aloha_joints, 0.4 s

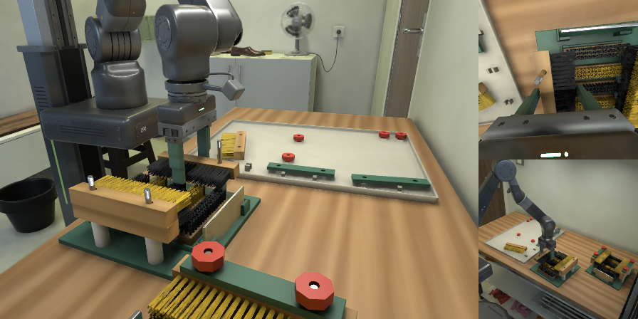R joints 32 48 90 0 43 -27, 441 -318 67, -1 0 -100, -9 -100 0, 74. Torso joints 434. Base. Camera 693 -799 301, -30 88 -38, 95 32 -1
[0.562, 0.836, 1.567, -0.007, 0.744, -0.468, 0.68, 0.434, 0.000, 0.000, 0.000]

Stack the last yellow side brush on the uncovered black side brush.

[0.543, 0.734, 1.576, -0.006, 0.838, -0.400, 0.68, 0.434, 0.000, 0.000, 0.000]
